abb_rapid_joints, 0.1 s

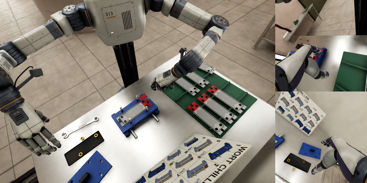R joints 86 61 -67 87 85 -73 3, 624 -349 293, 0 0 -100, 93 37 0, 96, tips 15 -12 123, 21 106 124, 4 106 125, -13 107 122, -28 104 102. L joints 62 47 -66 106 103 -76 -57, 448 125 114, 1 0 -100, 32 95 0, 70, tips 15 -4 124, 24 -89 125, 6 -89 125, -10 -40 66, -21 -39 59. Torso joints 745. Base. Camera 875 -59 745, -57 6 -82, 25 96 -10
T_ROB_R: MoveAbsJ [85.9,61.0,-66.5,87.3,84.7,-72.6,3.3], vmax, fine, tool0;
T_ROB_R: g_MoveTo 96.0;
T_ROB_R: Set_thumb [15.0,-12.0,123.1];
T_ROB_R: Set_index [21.1,105.6,124.2];
T_ROB_R: Set_middle [4.0,106.2,125.3];
T_ROB_R: Set_ring [-12.5,106.7,121.6];
T_ROB_R: Set_little [-28.1,104.4,102.2];
T_ROB_L: MoveAbsJ [61.5,47.4,-66.0,105.7,102.7,-75.8,-57.3], vmax, fine, tool0;
T_ROB_L: g_MoveTo 69.8;
T_ROB_L: Set_thumb [14.6,-4.3,124.2];
T_ROB_L: Set_index [23.8,-89.4,125.3];
T_ROB_L: Set_middle [6.2,-89.0,125.4];
T_ROB_L: Set_ring [-9.8,-40.1,66.2];
T_ROB_L: Set_little [-21.5,-38.9,59.2];
Set_torso [744.9];
Set_base [0.0,0.0,0.0];

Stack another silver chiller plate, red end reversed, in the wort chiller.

T_ROB_L: MoveAbsJ [53.9,65.0,-64.2,116.0,99.7,-62.5,-47.5], vmax, fine, tool0;
T_ROB_L: Set_thumb [14.6,-4.6,124.2];
T_ROB_L: Set_index [23.7,-89.6,125.3];
T_ROB_L: Set_middle [6.2,-88.8,125.3];
T_ROB_L: Set_ring [-9.9,-40.2,65.8];
T_ROB_L: Set_little [-21.5,-39.7,58.9];
Set_base [-0.1,0.1,0.0];
